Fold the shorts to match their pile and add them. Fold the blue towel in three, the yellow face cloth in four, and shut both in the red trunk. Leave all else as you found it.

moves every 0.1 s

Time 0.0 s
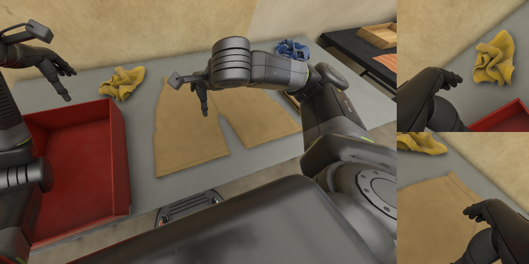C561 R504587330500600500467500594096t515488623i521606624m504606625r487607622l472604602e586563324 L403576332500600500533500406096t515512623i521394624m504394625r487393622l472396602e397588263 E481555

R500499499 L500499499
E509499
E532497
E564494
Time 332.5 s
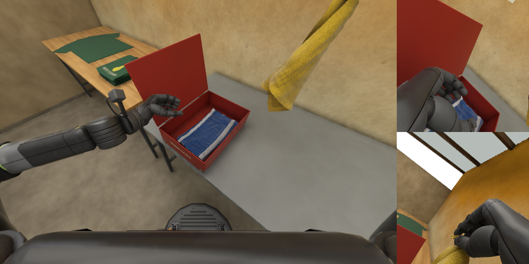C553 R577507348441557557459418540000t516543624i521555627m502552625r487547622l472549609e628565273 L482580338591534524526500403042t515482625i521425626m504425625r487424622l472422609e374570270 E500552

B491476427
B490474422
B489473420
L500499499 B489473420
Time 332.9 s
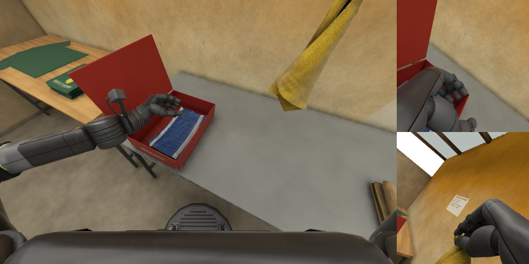C553 R577508348441557557459418540000t516543624i522555627m502553625r487547622l472549609e628565273 L482580338591534524526500403042t515482625i521425626m504425625r487424622l472422609e373570270 E500552

B489474420
B489474421
B490476426
B491477432
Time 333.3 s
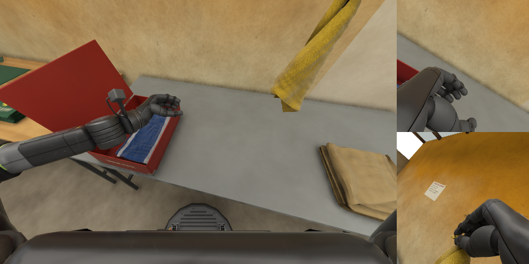C553 R577508348441557558459418540000t516543624i522555627m502553625r487547622l472549609e627565273 L481580338591535524526500403042t515482625i521425626m504425625r487424622l472422609e373570270 E500552

B492479438
B493482446
B494486455
B496489465
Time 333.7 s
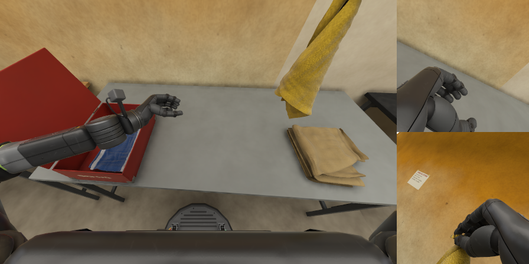C553 R577508348441557557459418540000t516543624i522555627m502553626r487547622l472549609e628565271 L481580338591535524526500403042t515482625i521425626m504425625r487424622l472422609e374570272 E500552

B497492476
B498495487
hold
hold
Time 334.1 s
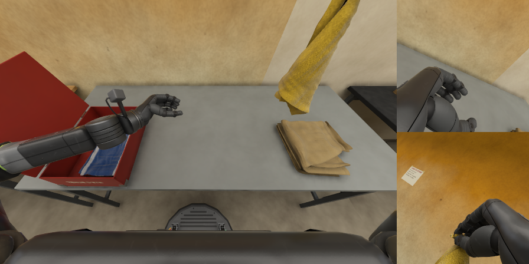C553 R577507348441557558459418540000t516543624i522555627m502553626r487547622l472549609e627565274 L481580338591534525526500403042t515482625i521425626m504425625r487424622l472422609e373570270 E500552

hold
hold
hold
hold
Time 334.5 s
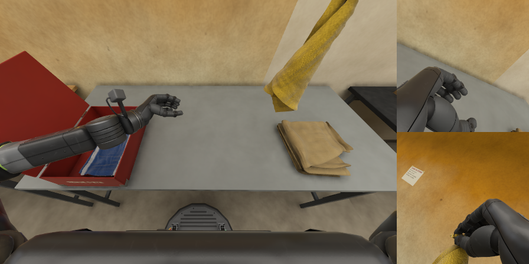C553 R577507348441557558459418540000t516543624i522555627m502553626r487547622l472549609e628565273 L482580338591534525526500403042t515482625i521425626m504425625r487424622l472422609e373570270 E500552

hold
hold
hold
hold
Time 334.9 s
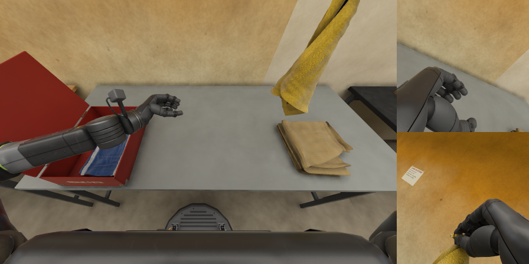C553 R577507348441557558459418540000t516543624i522555627m502553626r487547622l472549609e628565273 L482580338591534525526500403042t515482625i521425626m504425625r487424622l472422609e373570271 E500552

hold
hold
hold
hold
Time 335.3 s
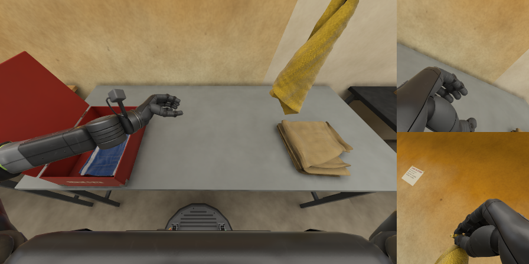C553 R577507348441557558459418540000t516543624i522555627m502553626r487547622l472549609e628565273 L482580338591534525526500403042t515482625i521425626m504425625r487424622l472422609e373570271 E500552

R494498501
R489498504
R483498506
R480498508
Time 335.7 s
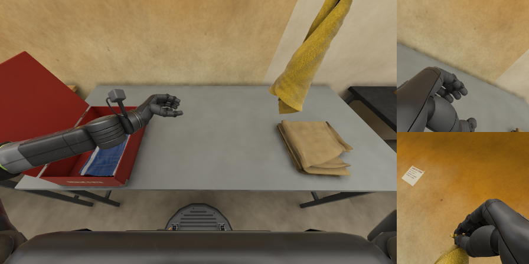C553 R574507350441557557459418540000t516543624i522555627m502553626r487547622l472549609e626565276 L482580338591534525526500403042t515482625i521425626m504425625r487424622l472422609e373570271 E500552

R479498508
R479498508
R479498508
R479497508
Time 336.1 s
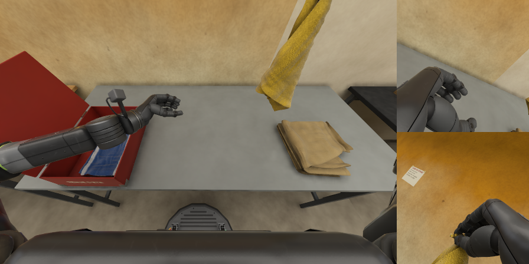C553 R565507353441557557459418540000t516543624i522555627m502553626r487547622l472549609e624564281 L482580338591534525526500403042t515482625i521425626m504425625r487424622l472422609e373570270 E500552

R480498508
R480498508
R480498508
R479497508
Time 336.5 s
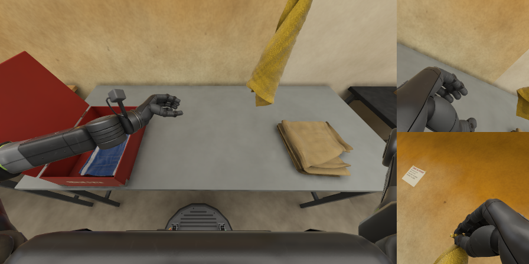C553 R557506357441557557459418540000t516543624i522555627m502553626r487547622l472549609e620563286 L482580338591534525526500403042t515482625i521425626m504425625r487424622l472422609e373570270 E500552

R480498508
R480498508
R480498507
R480497507
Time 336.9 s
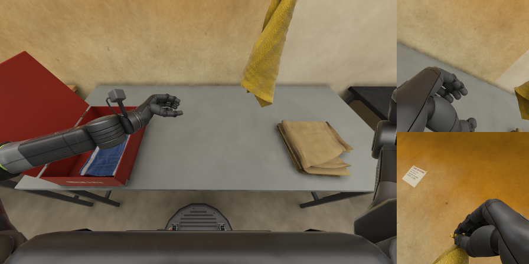C553 R548506361441557557459418540000t516543624i522555627m502553626r487547622l472549609e616562291 L482580338591534525526500403042t515482625i521425626m504425625r487424622l472422609e373570270 E500552

R479498508
R480498508
R480498508
R480498507
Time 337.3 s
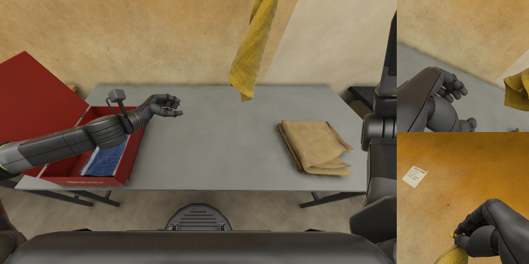C553 R540505365441557557459418540000t516543624i522555627m502553626r487547622l472549609e611561296 L482580338591534525526500403042t515482625i521425626m504425625r487424622l472422609e373570270 E500552

R481498506
R484497505
R487498505
R491498503
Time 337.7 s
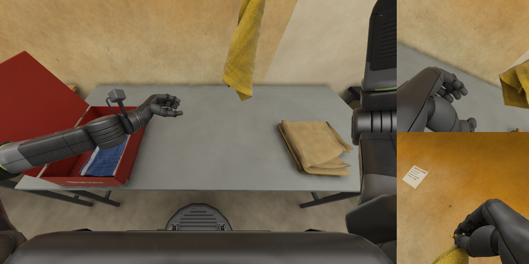C553 R533505367441557557459418540000t516543624i522555627m502553626r487547622l472549609e607560300 L482580338591534525526500403042t515482625i521425626m504425625r487424622l472422609e374570270 E500552

R495499501
hold
hold
hold
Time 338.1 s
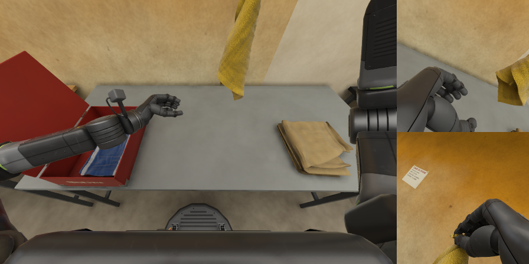C553 R531505368441557557459418540000t516543624i522555627m502553626r487547622l472549609e606559301 L482580338591534524526500403042t515482625i521425626m504425625r487424622l472422609e374570270 E500552

hold
hold
R502498498
R502498497
